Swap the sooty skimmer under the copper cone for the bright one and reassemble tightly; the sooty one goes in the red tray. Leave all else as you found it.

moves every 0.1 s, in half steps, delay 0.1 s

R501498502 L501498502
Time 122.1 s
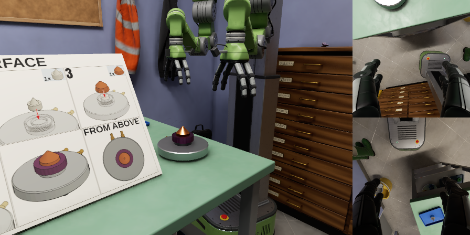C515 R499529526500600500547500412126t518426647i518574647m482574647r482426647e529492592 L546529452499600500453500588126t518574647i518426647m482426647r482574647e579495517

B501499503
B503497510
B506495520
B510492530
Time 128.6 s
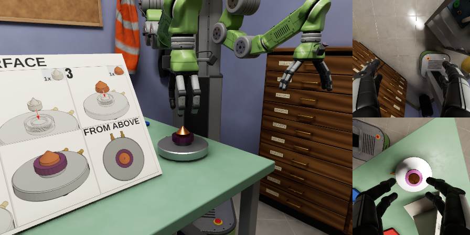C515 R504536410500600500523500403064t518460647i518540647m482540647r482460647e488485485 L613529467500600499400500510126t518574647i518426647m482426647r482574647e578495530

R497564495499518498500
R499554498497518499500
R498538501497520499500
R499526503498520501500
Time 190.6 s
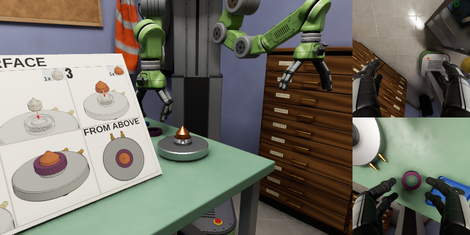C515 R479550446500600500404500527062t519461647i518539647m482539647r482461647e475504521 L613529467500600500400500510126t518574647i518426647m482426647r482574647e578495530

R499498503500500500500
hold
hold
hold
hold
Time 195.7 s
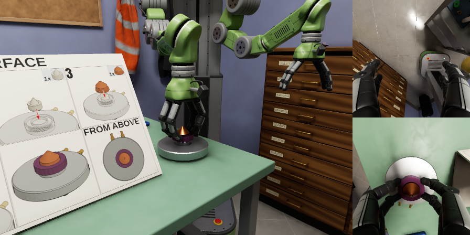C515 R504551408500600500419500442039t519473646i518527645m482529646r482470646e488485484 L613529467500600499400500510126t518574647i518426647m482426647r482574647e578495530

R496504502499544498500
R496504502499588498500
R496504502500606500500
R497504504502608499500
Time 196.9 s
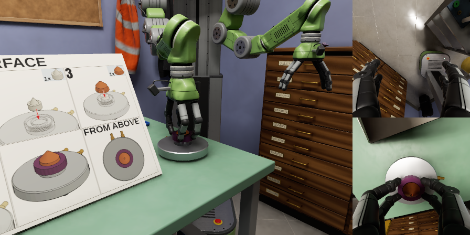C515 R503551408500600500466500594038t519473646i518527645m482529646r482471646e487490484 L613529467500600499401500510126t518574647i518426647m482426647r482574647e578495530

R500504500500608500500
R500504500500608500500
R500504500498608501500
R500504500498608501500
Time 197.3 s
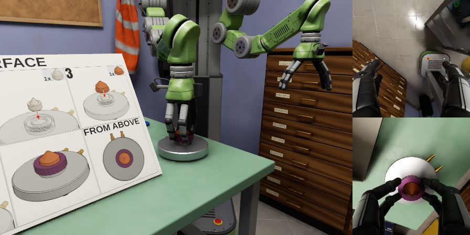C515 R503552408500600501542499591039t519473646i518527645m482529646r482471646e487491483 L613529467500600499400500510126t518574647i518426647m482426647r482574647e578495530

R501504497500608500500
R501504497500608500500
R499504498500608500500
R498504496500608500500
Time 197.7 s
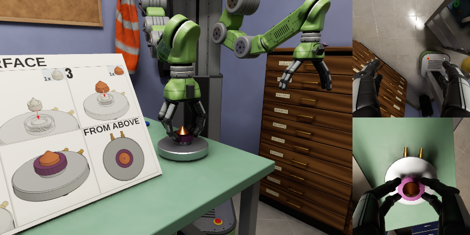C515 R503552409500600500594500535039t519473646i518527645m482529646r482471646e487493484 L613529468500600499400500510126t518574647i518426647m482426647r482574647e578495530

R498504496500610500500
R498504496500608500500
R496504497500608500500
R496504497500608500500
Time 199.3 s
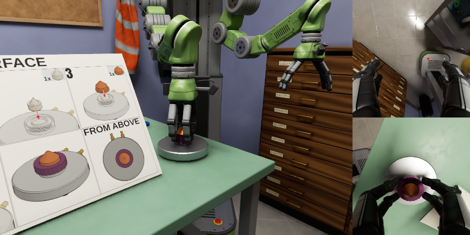C515 R504552408500600500476500403047t520468646i518531645m482532646r482466646e488494484 L613529467500600499401500510126t518574647i518426647m482426647r482574647e578495530

R499498503500492500500t499497501r500499501
R499498503500456500500i500501500
R499498503500418500500t500501500r500501500
R497498504500398500500
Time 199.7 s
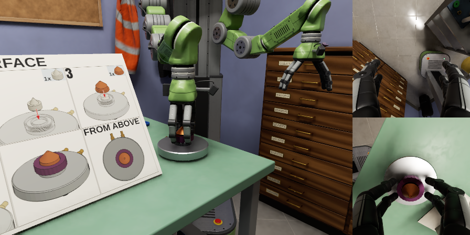C515 R504552408500600500488500401060t518462647i518537646m482537647r482462647e488494484 L613529467500600499401500510126t518574647i518426647m482426647r482574647e578495530

R497498504499394498500
R497500504500394500500
R499498503500394500500
R499498503500394500500
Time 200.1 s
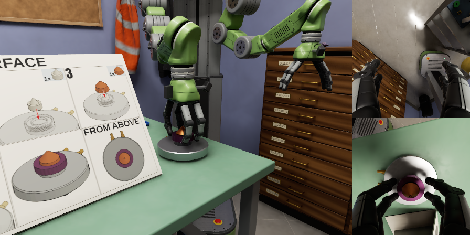C515 R503552408500600500560500420059t519462647i518537646m482537647r482463646e488494484 L613529467500600499400500510126t518574647i518426647m482426647r482574647e578495530

R499498503500394500500
R499498503500394500500
R499498503500394500500
R497500504500394500500
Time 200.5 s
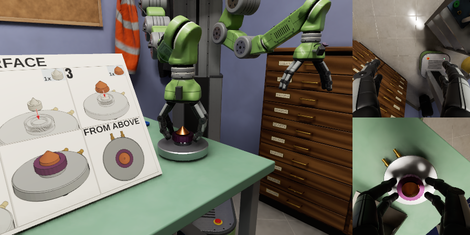C515 R504552408500600500599500485059t519462647i518537646m482537647r482463646e488493484 L613529467500600499400500510126t518574647i518426647m482426647r482574647e578495530

R497498504500394500500
R497498504500394500500
R498498501498394501500
R499498503498394501500
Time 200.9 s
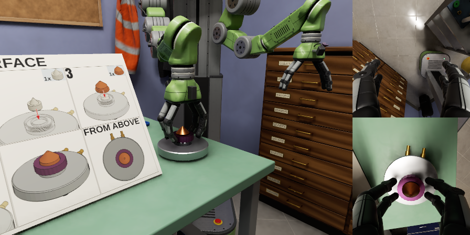C515 R504552408500600500581500558059t519462647i518537646m482537647r482463646e488492484 L613529467500600499400500510126t518574647i518426647m482426647r482574647e578495530

R499498503500394500500
R497498504500394500500
R496498502500396500500
R499498503500394500500
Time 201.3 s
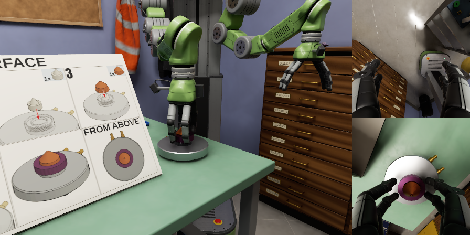C515 R504552408500600500517500599059t519462647i518537646m482537647r482463646e488491484 L613529467500600499400500510126t518574647i518426647m482426647r482574647e578495530

R499498503499394498500
R499498503499394498500
R497498504500394500500
R497498504498394501500
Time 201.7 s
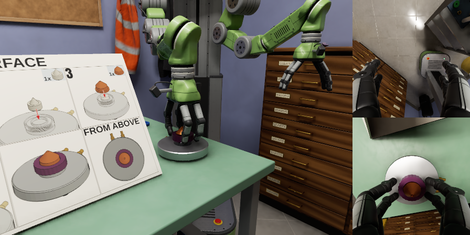C515 R504552408500600500443500582059t519462647i518537646m482537647r482463646e488489484 L613529467500600499400500510126t518574647i518426647m482426647r482574647e578495530

R499498503498394501500
R499498503500394500500
R499498503500398500500t500503500i500498500m500497500r500503500
R496498502500422500500t500508500i500492500m500492500r500508500
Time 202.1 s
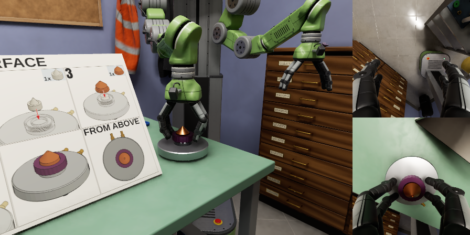C515 R504552408500600500402500519059t519462647i518537646m482537647r482463646e488487484 L613529467500600499400500510126t518574647i518426647m482426647r482574647e578495530

R497500504500450500500t500512500i500488500m500488500r500512500
R499498503500474500500t500503500i500496500m500496500r500504500e499502498
Rt500509497i500487497m500485496r500514496
Rt500517494i500473491m500472490r500528491
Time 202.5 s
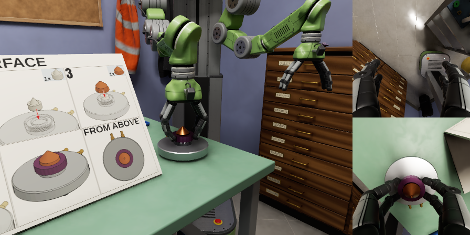C515 R504552408500600500403500477045t519470647i518531647m482532647r482469647e488486484 L613529467500600499400500510126t518574647i518426647m482426647r482574647e578495530

Rt500524491i500465486m500463485r500536485
Rr500535486
Ri500468487m500465486
Rt499521493i500468488
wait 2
R500496504499546498500
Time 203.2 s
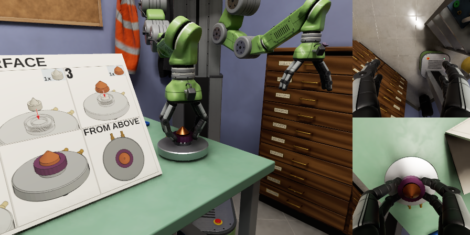C515 R504552408500600500403500477040t519473645i518529645m482530646r482470646e488487484 L613529467500600499400500510126t518574647i518426647m482426647r482574647e578495530

R500496504499594498500
R500496504500614500500
R500496504500616500500
R502496504500616500500
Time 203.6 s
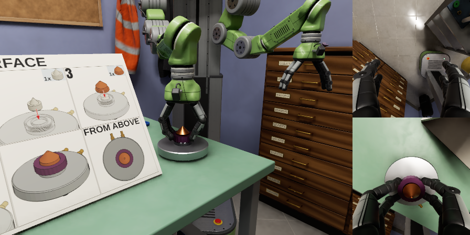C515 R503553408500600500404500529040t519473645i518529645m482530646r482470646e488489484 L613529467500600500400500510126t518574647i518426647m482426647r482574647e578495530

R502496504500614500500
R502496504499614498500
R502496504499616498500
R504496503500616500500
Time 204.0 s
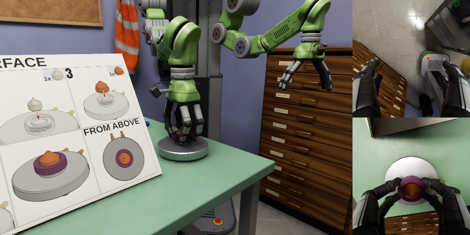C515 R503553408500600500457500590040t519473645i518529645m482530646r482470646e488491484 L613529467500600499401500510126t518574647i518426647m482426647r482574647e578495530

R504496503500616500500
R504496503500616500500
R503496501500616500500
R504496500500616500500
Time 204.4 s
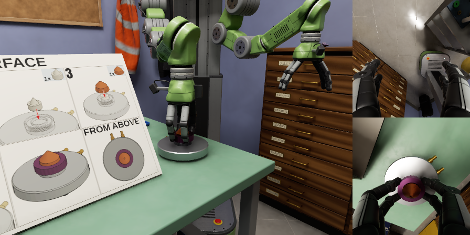C515 R503553408500600500538500592040t519473645i518529645m482530646r482470646e487493484 L613529467500600499401500510126t518574647i518426647m482426647r482574647e578495530

R504496500500614500500
R504496500500614500500
R504496498500616500500
R502496499499616498500
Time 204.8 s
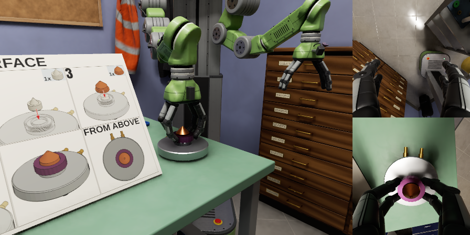C515 R503553409500600500594500534040t519472645i518528645m482530646r482470646e488493484 L613529467500600499400500510126t518574647i518426647m482426647r482574647e578495530

R502496499497614499500
R502496499500616500500
R501496497500610500500t499516495i501476492m501473491r501527491
R499496498500584500500t500506499i500492498m500491498r500510498
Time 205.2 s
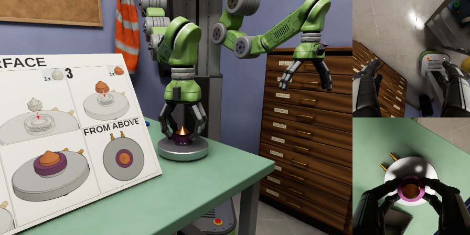C515 R504553409500600500588500453040t519472646i518528645m482530646r482470646e488495484 L613529467500600499400500510126t518574647i518426647m482426647r482574647e578495530

R497494499498552501500t500499500i500501500m500501500r500500501
R498496501497526499500t500499500i500501500r500499500
R498496501499506498500t500499500i500502500m500502500r500499500
R498496501500488500500t500499499i500502500m500502500r500499499
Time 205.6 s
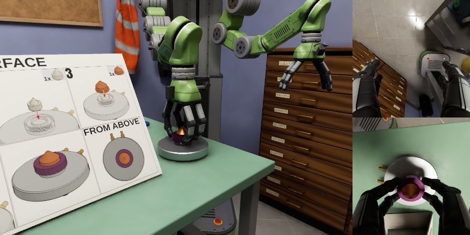C515 R504553408500600500561500420045t520469646i518530646m482531646r482467647e488495484 L613529467500600499400500510126t518574647i518426647m482426647r482574647e578495530

R498498501500470500500t499495500i500506500m500506500r500496500
R499498503500436500500t499494500i500506501r500495500
R497498504500404500500t499494500
R497498504500388500500t499497500r500499500
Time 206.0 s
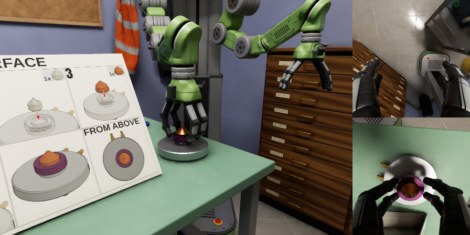C515 R504552408500600500578500437054t519465646i518534646m482535646r482464646e488494484 L613529467500600499400500510126t518574647i518426647m482426647r482574647e578495530

R497500504500386500500
R499498503500386500500i500501500
R499498503500386500500t500501501m500500501
R499498503499386498500
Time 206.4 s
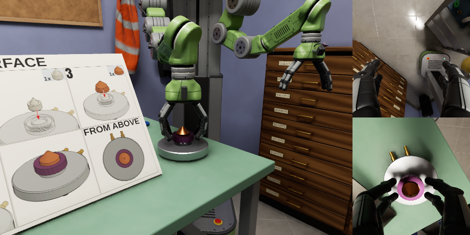C515 R504552408500600500599500514059t518462646i518537647m482537646r482462646e488493484 L613529467500600499400500510126t518574647i518426647m482426647r482574647e578495530

R497500504499386498500
R496498502498386501500
R496498502498386501500
R499498503500386500500
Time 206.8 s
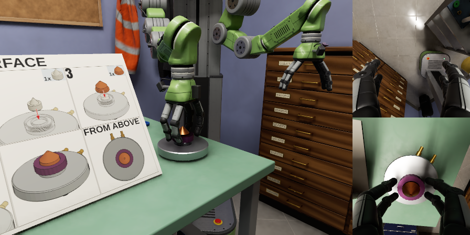C515 R504552408500600500556500583058t518463647i518537647m482537647r482462646e488492484 L613529467500600499400500510126t518574647i518426647m482426647r482574647e578495530

R499498503500386500500
R499498503498386501500
R499498503498386501500
R499498503500386500500
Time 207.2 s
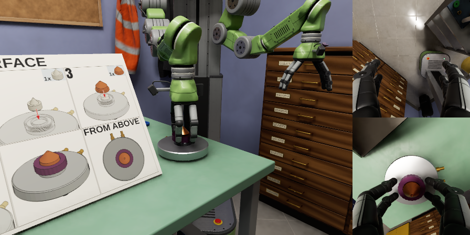C515 R504552408500600500476500597058t518463647i518537647m482537647r482462646e488491484 L613529467500600499400500510126t518574647i518426647m482426647r482574647e578495530

R497498504500386500500
R497498504500386500500
R499498503500386500500
R499498503500386500500
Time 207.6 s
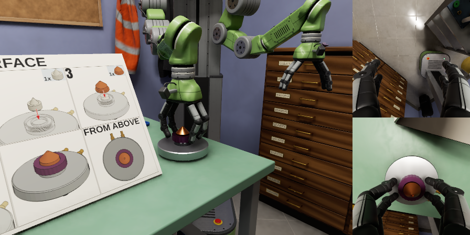C515 R504552408500600500412500547058t518463647i518537647m482537647r482462646e488489484 L613529467500600499400500510126t518574647i518426647m482426647r482574647e578495530

R497498504499390498500t500503500i500497500m500497500r500503500
R497498504499416498500t500509500i500492500m500491500r500508500
R499498503500448500500t500512500i500488500m500488500r500512500
R498498501500476500500t500504499i500495499m500494499r500505499
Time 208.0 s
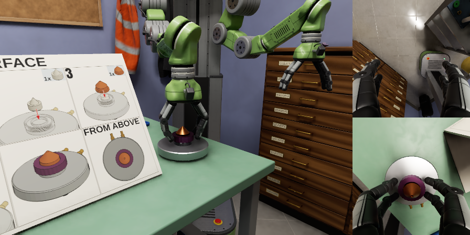C515 R504552408500600500403500475053t518466647i518535647m482535647r482465646e488487484 L613529467500600499400500510126t518574647i518426647m482426647r482574647e578495530

Rt500510497i500484496m500484495r500515496
Rt500519493i500471490m500470489r500528491
Rt500525491i500465486m500464486r500535487
R499496503500508500500m500466486
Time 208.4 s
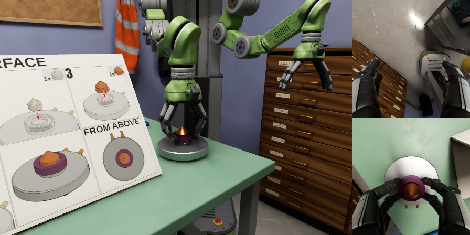C515 R503553408500600500406500465043t519471646i518530646m482530646r482470646e488487484 L613529467500600499400500510126t518574647i518426647m482426647r482574647e578495530

R499496503500546500500i500467487
R501496502500588500500
R499496503500610500500
R499496503500614500500
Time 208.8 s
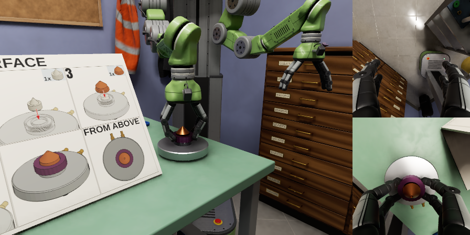C515 R503553408500600500400500496041t519472646i518529646m482529646r482471646e488488484 L613529467500600499400500510126t518574647i518426647m482426647r482574647e578495530

R499496503500614500500
R501496502500616500500
R501496502500614500500
R501496502500614500500
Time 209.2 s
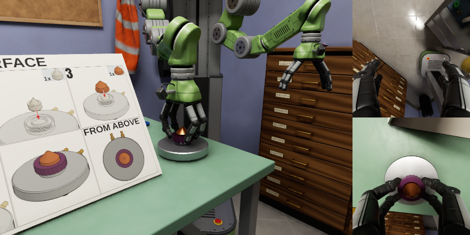C515 R503553408500600500430500572041t519472646i518529646m482529646r482471646e488490484 L613529467500600499400500510126t518574647i518426647m482426647r482574647e578495530

R501496502500614500500
R501496502500614500500
R501496502500614500500
R501496502500614500500
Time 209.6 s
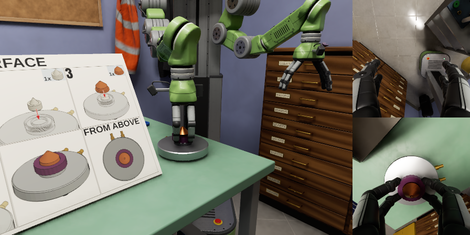C515 R503553408500600500506500600041t519472646i518529646m482529646r482471646e487492484 L613529467500600499400500510126t518574647i518426647m482426647r482574647e578495530

R501496502500614500500
R501496502500614500500
R501496502500614500500
R501496502500614500500
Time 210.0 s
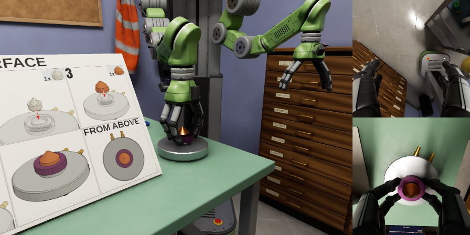C515 R503553408500600500578500563041t519472646i518529646m482529646r482471646e488493484 L613529467500600499400500510126t518574647i518426647m482426647r482574647e578495530

R501496502500614500500
R501496502499614498500
R501496502499616498500
R501496502499610498500t499517495i501474492m501474492r501525492
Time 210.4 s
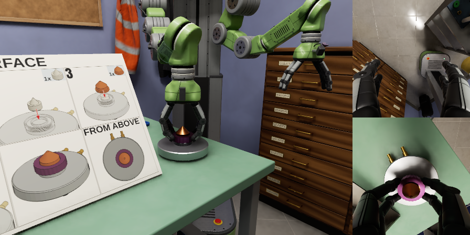C515 R503553408500600500599500485041t519472646i518529646m482529646r482471646e488494484 L613529467500600499400500510126t518574647i518426647m482426647r482574647e578495530

R500496500500582500500t500506499i500491498m500491498r500509498
R500496500500550500500t500499500i500501500m500501500r500499500
R498496501499524498500t500499500i500501500m500501500
R499496503499506498500t500499500i500502500m500502500r500499500
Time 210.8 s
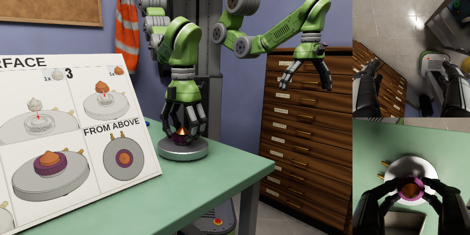C515 R503553408500600500572500431044t519470646i518530646m482530646r482469646e488495484 L613529467500600499400500510126t518574647i518426647m482426647r482574647e578495530

R499498503500488500500t500499500i500502500m500502500r500499500
R499498503500468500500t500495500i500506500m500506500r500496500
R499498503500434500500t499494500r500495500
R497498504500404500500t499494500
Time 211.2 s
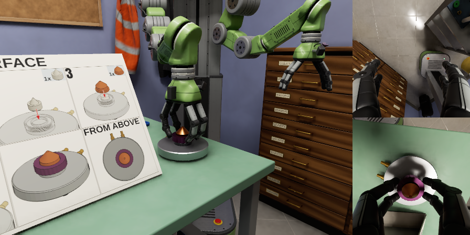C515 R504553408500600500577500436050t519467646i518533646m482533646r482466646e488495484 L613529467500600499400500510126t518574647i518426647m482426647r482574647e578495530

R497500504500390500500t499497500
R497500504500386500500t500499500r500499500
R499498503500386500500
R499498503500386500500
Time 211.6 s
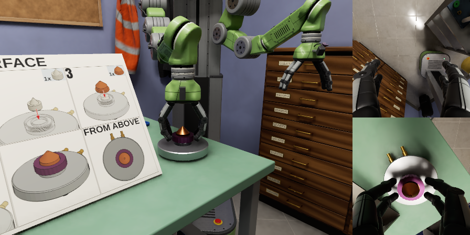C515 R504553408500600500600500506059t518462646i518537646m482537646r482463646e488494484 L613529467500600499400500510126t518574647i518426647m482426647r482574647e578495530

R499498503500386500500
R497498504500386500500
R497498504500386500500
R499500503497386499500
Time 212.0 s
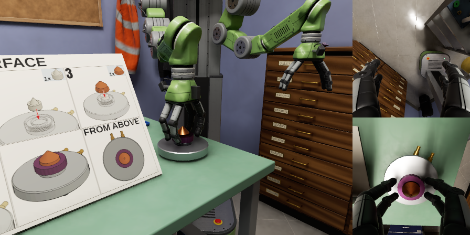C515 R504552408500600500562500578059t519462646i518537646m482537646r482463646e488492484 L613529467500600499400500510126t518574647i518426647m482426647r482574647e578495530

R499500503497384499500
R497498504500386500500
R498496501500386500500
R498498501500386500500
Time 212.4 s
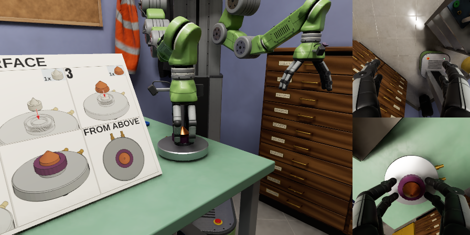C515 R504553408500600500484500599059t519462646i518537646m482537646r482463646e488491484 L613529467500600499400500510126t518574647i518426647m482426647r482574647e578495530

R497500504500386500500
R497498504498386501500
R497498504498386501500
R499498503500386500500
